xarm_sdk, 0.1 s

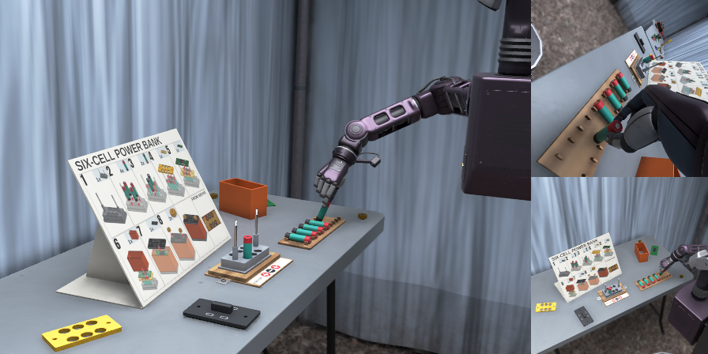R 462 -281 67, 29 -3 -96, 11 99 0, 8, tips 13 24 104, 13 52 106, 5 37 60, -8 34 54, -18 33 48. Base. Camera 98 1244 505, 32 -92 -23, -94 -34 3
arm.set_servo_cartesian([462.0, -280.9, 66.6, 179.8, 16.9, 173.7])
arm.set_gripper_position(80)
arm.move_thumb(12.6, 24.2, 104.4)
arm.move_index(12.8, 51.8, 105.6)
arm.move_middle(5.4, 36.8, 60.0)
arm.move_ring(-8.0, 33.7, 53.7)
arm.move_little(-17.7, 32.8, 48.3)
base.move(0.0, 0.0, 0.0)

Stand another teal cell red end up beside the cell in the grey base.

arm.set_servo_cartesian([463.6, -275.9, 97.0, 179.8, 16.8, 173.2])
arm.set_gripper_position(0)
arm.move_thumb(13.5, 32.0, 102.4)
arm.move_index(13.8, 44.8, 103.6)
arm.move_middle(5.4, 36.8, 57.0)
arm.move_ring(-8.0, 33.7, 51.9)
arm.move_little(-17.7, 32.8, 46.3)
base.move(0.1, 0.0, 0.0)
